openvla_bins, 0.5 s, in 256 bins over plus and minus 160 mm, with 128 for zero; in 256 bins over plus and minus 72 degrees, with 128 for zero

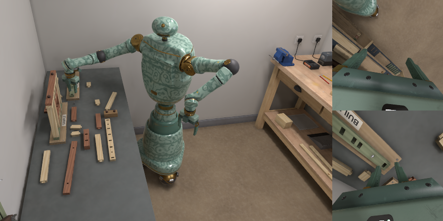R -673 -144 1979, -6 79 60, 94 25 -23, 39. L 130 112 1695, -7 80 59, 75 43 -50, 110. Base. Camera 2021, 7 -80 -60

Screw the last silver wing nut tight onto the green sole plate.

140 162 97 130 111 115 90 128 128 128 128 128 128 255 128 128 128
